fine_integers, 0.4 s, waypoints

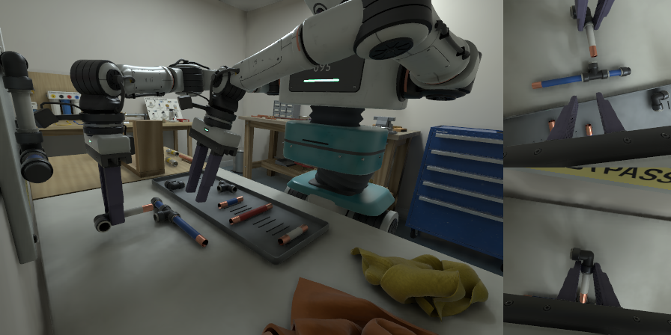R 609 -154 47, 0 1 -100, -1 -100 -1, 25. L 441 -120 67, 22 -17 -96, -2 -99 17, 38. Base. Camera 715 339 282, -68 -68 -27, -72 69 5
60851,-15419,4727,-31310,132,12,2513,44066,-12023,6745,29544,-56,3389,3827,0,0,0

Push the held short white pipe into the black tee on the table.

60955,-15678,2078,-31366,172,-83,25,46233,-15588,5537,30945,-130,4873,3827,-6,-1,0
